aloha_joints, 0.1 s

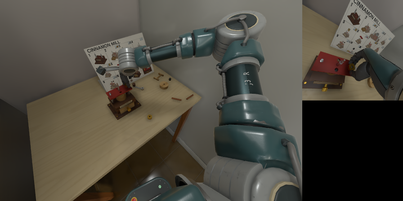R joints 112 38 -117 106 64 -60 80, 593 -88 144, 1 0 -100, 100 -3 0, 16, tips 7 32 123, 25 61 125, 7 65 125, -10 42 56, -22 42 51. Torso joints 677. Base. Camera 125 -33 553, 58 -25 -77, -40 -92 0
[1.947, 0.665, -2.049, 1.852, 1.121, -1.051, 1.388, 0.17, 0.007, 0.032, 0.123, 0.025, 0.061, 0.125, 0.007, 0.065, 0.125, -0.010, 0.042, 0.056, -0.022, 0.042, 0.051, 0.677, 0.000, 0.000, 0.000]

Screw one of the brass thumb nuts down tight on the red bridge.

[1.947, 0.641, -2.045, 1.846, 1.120, -1.117, 1.472, 0.01, 0.025, 0.062, 0.110, 0.022, 0.046, 0.119, 0.006, 0.048, 0.117, -0.010, 0.043, 0.056, -0.021, 0.042, 0.051, 0.677, 0.000, 0.000, -0.001]
